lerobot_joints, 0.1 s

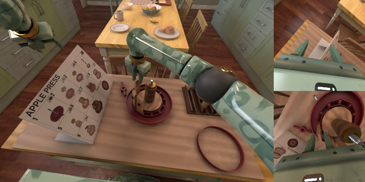R joints 84 -8 -73 51 104 -116 126, 562 54 178, 1 1 -100, -53 -85 -1, 30. L joints 95 70 -74 109 94 -103 94, 557 424 334, 52 24 -82, 43 -90 1, 72. Torso joints 288. Base. Head 7 52. Camera 161 9 597, 62 7 -78, 12 -99 0
{"right_j1.pos": 84.1, "right_j2.pos": -8.2, "right_j3.pos": -72.9, "right_j4.pos": 50.6, "right_j5.pos": 104.4, "right_j6.pos": -115.5, "right_j7.pos": 125.8, "right_grip.pos": 27, "left_j1.pos": 94.8, "left_j2.pos": 70.4, "left_j3.pos": -73.6, "left_j4.pos": 108.9, "left_j5.pos": 93.7, "left_j6.pos": -102.8, "left_j7.pos": 94.1, "left_grip.pos": 66, "t1.pos": 288.1, "forward.pos": 0.0, "left.pos": 0.0, "turn_left.pos": 0.0, "pan.pos": 6.8, "tilt.pos": 51.7}

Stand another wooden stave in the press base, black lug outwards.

{"right_j1.pos": 86.9, "right_j2.pos": -6.1, "right_j3.pos": -71.7, "right_j4.pos": 53.5, "right_j5.pos": 109.2, "right_j6.pos": -120.2, "right_j7.pos": 127.7, "right_grip.pos": 27, "left_j1.pos": 94.8, "left_j2.pos": 70.4, "left_j3.pos": -73.7, "left_j4.pos": 108.9, "left_j5.pos": 93.7, "left_j6.pos": -102.9, "left_j7.pos": 94.1, "left_grip.pos": 66, "t1.pos": 288.2, "forward.pos": 0.1, "left.pos": 0.0, "turn_left.pos": 0.0, "pan.pos": 6.8, "tilt.pos": 51.7}
